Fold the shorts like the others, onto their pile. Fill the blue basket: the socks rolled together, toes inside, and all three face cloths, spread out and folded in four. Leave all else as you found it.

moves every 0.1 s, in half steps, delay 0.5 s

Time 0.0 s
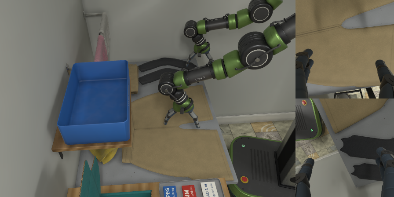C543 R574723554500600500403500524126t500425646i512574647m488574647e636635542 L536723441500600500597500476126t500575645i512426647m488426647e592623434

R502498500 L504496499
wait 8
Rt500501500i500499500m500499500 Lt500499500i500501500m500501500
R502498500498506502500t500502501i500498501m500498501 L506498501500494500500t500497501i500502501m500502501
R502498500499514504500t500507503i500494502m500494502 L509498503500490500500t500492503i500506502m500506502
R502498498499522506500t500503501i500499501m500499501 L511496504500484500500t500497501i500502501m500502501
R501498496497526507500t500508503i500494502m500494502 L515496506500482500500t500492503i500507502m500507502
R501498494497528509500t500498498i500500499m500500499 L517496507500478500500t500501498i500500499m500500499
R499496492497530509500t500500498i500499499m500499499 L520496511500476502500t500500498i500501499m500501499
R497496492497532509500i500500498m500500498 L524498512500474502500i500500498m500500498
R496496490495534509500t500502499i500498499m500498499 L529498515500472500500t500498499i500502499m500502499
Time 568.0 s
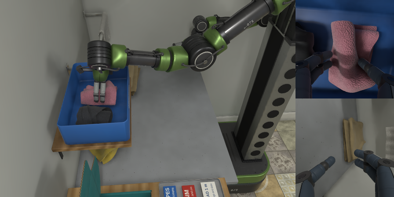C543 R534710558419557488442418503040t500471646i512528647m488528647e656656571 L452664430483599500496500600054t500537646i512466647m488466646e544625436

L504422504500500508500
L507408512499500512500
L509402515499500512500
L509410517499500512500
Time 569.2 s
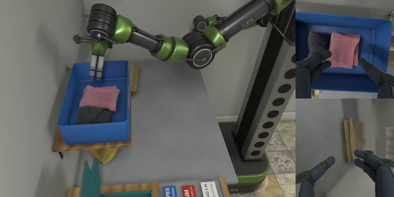C543 R534710558419557488442418503040t500471646i512528647m488528647e656656571 L453635431473596499496500600056t500537646i512465647m488464646e542622435

R500498500500500502500t500499500i500501500 L504494506500500502500
R496494500502500506500 L515486517499500510500
R490490501503502510500t500498500m500501500 L528476534499500520500
R482482503503502512500 L546464557498500530500
R472474504503502516500i500502500m500502500 L559456577498500536500
R460466506503502518500 L568458590498500540500
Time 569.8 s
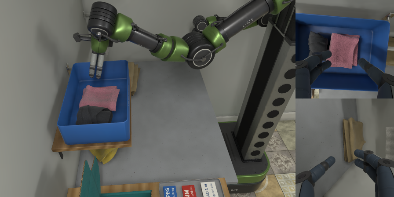C543 R534710558419557488443418503040t500471646i512528647m488528647e656656571 L453634431473596499496500600056t500537646i512465647m488464646e542622435

R454462505503504520500t500499500 L568466590498502540500
R456464505501504518500 L559480575494506532500
R462468504501502514500 L546490559487510525500i500499500m500499500
R466470504503502512500 L537498546483512519500
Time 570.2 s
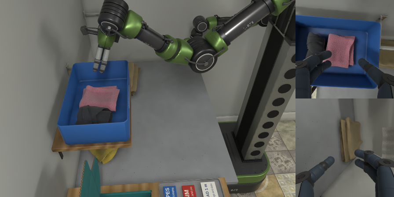C543 R531707558415552489448415503042t500469646i512529647m488529647e656656572 L458630438460591498496500600056t500537646i512465647m488464646e548631439

R468472504503502512500t500499500i500501500m500501500 L535500542483514517500
R468472504503502512500 L537502540481514517500
R468472504501502512500 L537502542481516517500t500501500
R468470504501502514500 L539504542481516517500
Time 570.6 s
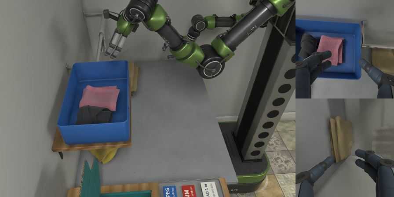C543 R524701559410544491456410502044t500469646i512530647m488530647e653658572 L467625451442582497498503600056t500537646i512465647m488464646e557642446

R468470504501502514500t500499500i500501500m500501500 L539504542481516517500
R468470506503502512500 L539504542479516517500
R468472506503502512500 L537504542479516517500i500499500m500499500
R468472506503502512500 L537504542479516519500
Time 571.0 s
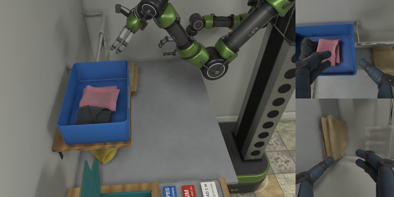C543 R519697560408538493462408501046t500468646i512531647m488531647e650659572 L472626457434575493505513599056t500537646i512464647m488464646e563647451

R468472504503502512500t500499500i500501500m500501500 L537506542479516519500
R470472504503502512500 L537506542479516519500
R472474504501502512500t500499500m500502500 L537506540479516519500
R472474506501502512500 L535506540479516519500
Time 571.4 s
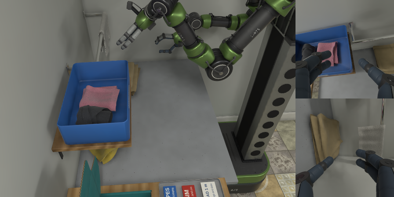C543 R513692560405532494468405501047t500467646i512532647m488531647e647660571 L478626464427567492512525596057t500538646i512464647m488464646e570652455

R474476506501502512500t500499500i500501500 L533508540479516519500
R474476506501502512500 L529508540479516519500
R474476506501502512500t500499500 L526508538479516519500t500501500i500499500m500499500
R474476508501502510500 L524508539479516517500
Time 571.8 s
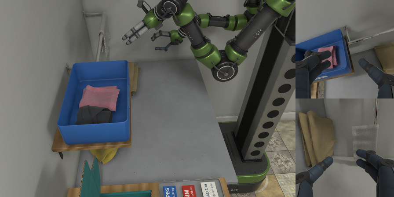C543 R508688561403525495475403500049t500467646i512532647m488532647e643661571 L483627471419558491517538591058t500538646i512463647m488463646e578656459

R476476507501502510500t500499500i500501500 L522506537479516517500
R476478507501502510500 L518508537479516517500
R476478507499502512500t500499500m500501500 L514508537479516519500i500499500
R475476510499502512500 L512508537479516519500
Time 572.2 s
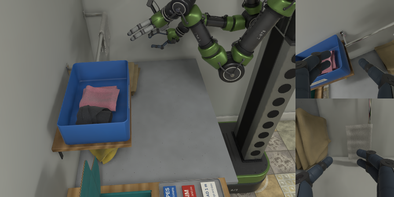C543 R503684562402519496481402500050t500466646i512533647m488533647e641662570 L488628477413548492520550584058t500538646i512463647m488463646e586660461

R475476510499502512500t500499500i500501500m500502500 L510506537479514519500
R475476512501502512500 L508508536479514519500
R479478509501502510500 L504506532481512517500
R486484507 L503506522487508513500
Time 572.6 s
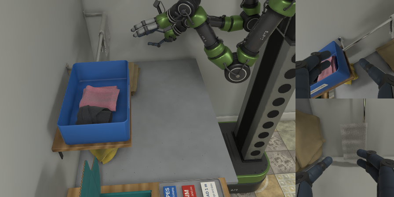C543 R499680563401513498487401500051t500465646i512534647m488533647e638663570 L490630483408538495522562575059t500539646i512463647m488463646e593662463

hold
hold
hold
hold
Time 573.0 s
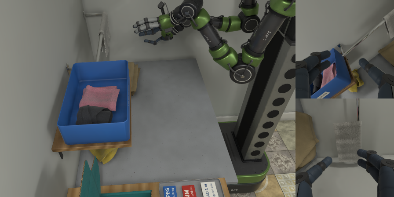C543 R495677565400507499493400500053t500464646i512534647m488535647e635663569 L491631489404528499520572566059t500539646i512462647m488463646e600664463

hold
R492492502500500504500 L501502510494504506500
R484484507498502508500t500499500i500501500 L499504522489506513500t500501500m500499500
R479478511499502510500 L498508530483510517500
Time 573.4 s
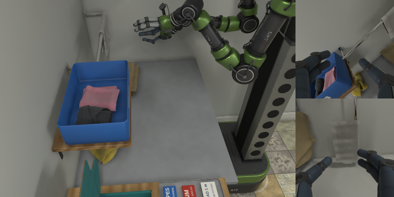C543 R494676566400506499494400500053t500464646i512534647m488535647e634664569 L491631491403525500519575563059t500539646i512462647m488463646e601664463

R477476513499502512500i500502500 L498508534479510521500
R475476514501502512500t500499500 L498510534477510521500
R475476514501502512500m500501500 L496510536477510521500
R477476511499504512500 L496510534479512521500
R477476513499504512500t500499500m500502500 L494510534479512521500i500499500
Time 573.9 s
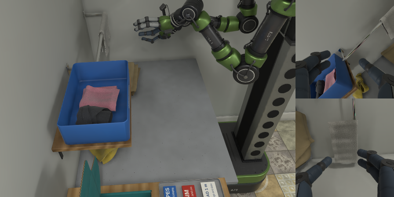C543 R491674566400503499497400501054t500464646i512535647m488535647e633664569 L491631493402520501517579559060t500539646i512462647m488462646e603664463

R477478513499502512500 L494512534479512521500
R479478513501502510500t500499500i500501500 L494510534477510521500
R479478513501502510500 L494512534477510521500
R479478513501502512500t500499500 L492510533479510521500
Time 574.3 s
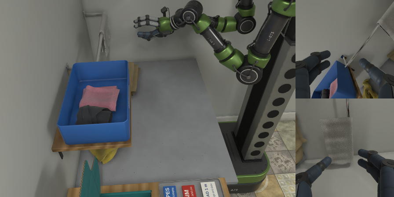C543 R487670569400496501504400501055t500463646i512536647m488535647e629665568 L490633499401509505510587548060t500539646i512462647m488462646e607665463

R479480513499502512500i500501500 L492512533479512519500
R479480513499502512500t500499500m500501500 L490510531479512519500t500501500i500499500m500499500
R481480513499502510500 L490510531479512519500
R481480515499502510500t500499500i500501500 L490510531479510521500
